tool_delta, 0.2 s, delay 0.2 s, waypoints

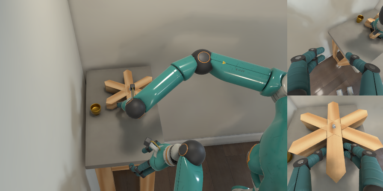R -48 1009 806, -9 72 69, 99 0 13, 40, tips 0 -29 145, 12 28 147, -12 28 146. L -7 897 479, -60 74 32, 47 0 88, 54, tips 0 36 145, 12 -35 147, -12 -35 147. Base. Camera 1047, 0 77 64, 100 0 0

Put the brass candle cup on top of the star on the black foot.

R501500499500499499510t500494500i500506500m500506500 L500500500500500500501t500499500i500500500m500499500 B500500500
